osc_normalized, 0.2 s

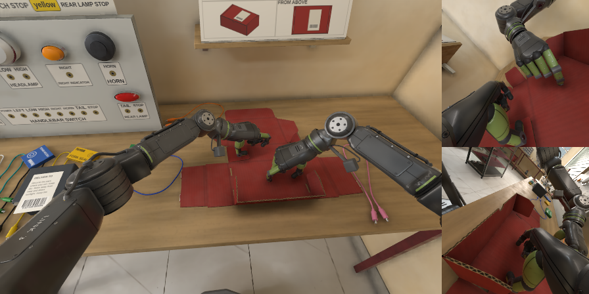R 436 -237 12, 2 4 -100, -2 100 4, 40, tips 12 11 117, 15 88 121, 6 44 74, -10 40 66, -21 40 60. L 550 -173 20, 4 -37 -93, -12 92 -37, 31, tips 16 -16 107, 16 -79 108, 6 -43 74, -10 -41 66, -21 -39 60. Base. Camera 98 -9 545, 67 -7 -74, -11 -99 0

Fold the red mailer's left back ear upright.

[0.000, -0.002, -0.001, 0.000, 0.000, 0.000, 0.00, 0.008, -0.003, 0.001, -0.001, -0.004, 0.008, 0.000, 0.000, 0.000, 0.000, 0.000, 0.000, 0.000, 0.000, 0.000, -0.017, 0.085, 0.118, 0.090, 0.004, -0.052, 0.27, -0.010, 0.020, 0.021, -0.005, -0.010, 0.019, 0.000, 0.000, 0.000, 0.000, 0.000, 0.000, 0.000, 0.000, 0.000, 0.000, 0.000, 0.000]
